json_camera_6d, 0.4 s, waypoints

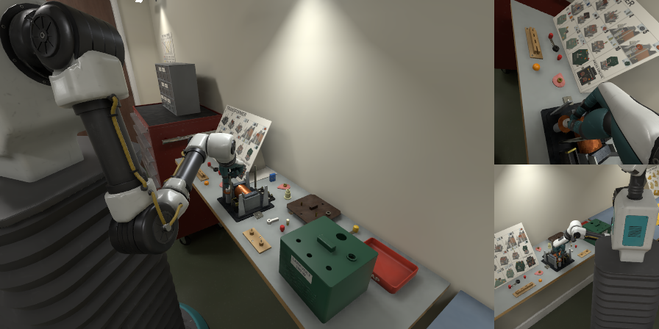R -72 71 855, -2 89 46, 19 -45 87, 0, tips 15 40 125, 17 52 126, 7 44 74, -10 40 66, -22 39 59. Base. Camera 1333, -3 -90 -44
{"arm": {"position": [-0.072, 0.071, 0.855], "rotation": [-0.981, -0.107, 0.161, 0.192, -0.448, 0.873], "gripper": 0.000, "thumb": [0.015, 0.040, 0.125], "index": [0.017, 0.052, 0.126], "middle": [0.007, 0.044, 0.074], "ring": [-0.010, 0.040, 0.066], "little": [-0.022, 0.039, 0.059]}, "base": [0.000, 0.000, 0.000]}

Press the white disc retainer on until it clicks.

{"arm": {"position": [-0.072, 0.076, 0.858], "rotation": [-0.981, -0.067, 0.181, 0.192, -0.443, 0.876], "gripper": 0.000, "thumb": [0.015, 0.045, 0.123], "index": [0.018, 0.046, 0.124], "middle": [0.007, 0.044, 0.069], "ring": [-0.010, 0.040, 0.062], "little": [-0.021, 0.040, 0.056]}, "base": [0.000, 0.000, 0.000]}
